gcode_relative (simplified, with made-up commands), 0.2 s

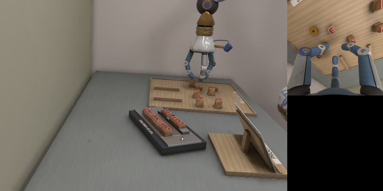R 471 -127 71, -1 3 -100, 86 51 1, 39, tips 0 -27 146, 24 14 146, -23 13 146. Base. Camera 697 946 347, -2 -95 -32, -100 0 6

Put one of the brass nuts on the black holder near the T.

G91 G1 X-8.4 Y-26.8 Z-5.2 A-0.5 B-0.6 C6.9 S39.7
